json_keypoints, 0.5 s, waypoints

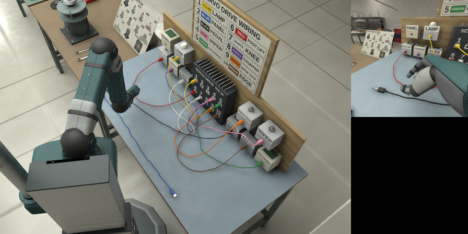R 574 -148 899, 59 27 -76, 54 -84 12, 14, tips 15 26 124, 15 67 125, 7 43 74. Base. Camera -542 -261 2158, 59 -7 -80, -12 -99 0
{"arm": {"points": [503.2, -180.6, 990.3, 565.2, -133.9, 897.2, 583.4, -162.4, 901.3], "thumb": [15.0, 26.1, 124.1], "index": [15.1, 67.3, 125.2], "middle": [6.7, 43.1, 73.6]}, "base": [0.0, 0.0, 0.000]}

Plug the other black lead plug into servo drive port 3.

{"arm": {"points": [545.8, -157.7, 908.4, 623.4, -94.1, 840.3, 639.2, -124.9, 838.4], "thumb": [14.7, 25.3, 124.8], "index": [14.5, 67.9, 125.9], "middle": [6.6, 43.2, 73.8]}}
